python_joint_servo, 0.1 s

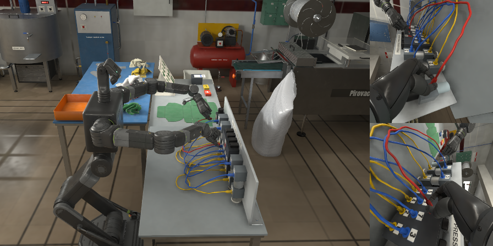R joints 98 24 -105 79 91 -27 -45, 631 -6 174, 63 -1 -78, 1 100 0, 2, tips 15 36 124, 16 60 125, 7 45 62, -10 43 55, -22 42 50. L joints 84 55 -91 54 139 -55 -124, 633 400 131, 63 0 -78, 0 100 0, 3, tips 16 -34 124, 16 -58 126, 7 -45 63, -10 -43 56, -22 -42 50. Torso joints 306. Base. Camera 342 -1597 1181, 5 88 -48, 100 -5 3
right.servo_j([1.708, 0.418, -1.837, 1.382, 1.589, -0.474, -0.781])
right.gripper.move(0.002)
right.move_thumb(0.015, 0.036, 0.124)
right.move_index(0.016, 0.060, 0.125)
right.move_middle(0.007, 0.045, 0.062)
right.move_ring(-0.010, 0.043, 0.055)
right.move_little(-0.022, 0.042, 0.050)
left.servo_j([1.467, 0.957, -1.584, 0.943, 2.422, -0.957, -2.163])
left.gripper.move(0.003)
left.move_thumb(0.016, -0.034, 0.124)
left.move_index(0.016, -0.058, 0.126)
left.move_middle(0.007, -0.045, 0.063)
left.move_ring(-0.010, -0.043, 0.056)
left.move_little(-0.022, -0.042, 0.050)
torso.move(0.306)
base.move(0.000, 0.000, 0.000)

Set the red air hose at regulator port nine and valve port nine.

right.servo_j([1.679, 0.399, -1.783, 1.303, 1.713, -0.547, -0.911])
right.gripper.move(0.001)
right.move_thumb(0.017, 0.050, 0.120)
right.move_index(0.018, 0.045, 0.120)
right.move_ring(-0.011, 0.044, 0.055)
right.move_little(-0.021, 0.041, 0.051)
left.servo_j([1.470, 0.906, -1.580, 0.853, 2.428, -1.023, -2.184])
left.gripper.move(0.000)
left.move_thumb(0.016, -0.050, 0.119)
left.move_index(0.019, -0.042, 0.120)
left.move_ring(-0.011, -0.044, 0.055)
left.move_little(-0.021, -0.042, 0.051)
